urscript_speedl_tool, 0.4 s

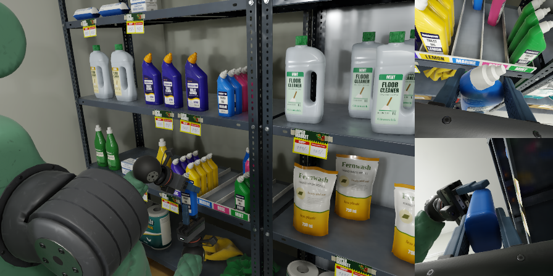R -96 576 1090, 0 -100 0, 55 0 83, 36. L -88 511 1098, 58 59 57, 70 0 -71, 56. Base. Camera 642, -2 29 96, 100 6 0

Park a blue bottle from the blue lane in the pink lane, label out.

speedl(in_tool([-0.001, 0.001, 0.000, 0.00, 0.00, 0.00]), a=5) # right
rq_move(128) # right
speedl(in_tool([-0.001, 0.001, 0.001, 0.00, 0.01, 0.01]), a=5) # left
rq_move(148) # left
set_base([0.000, 0.000, 0.000])
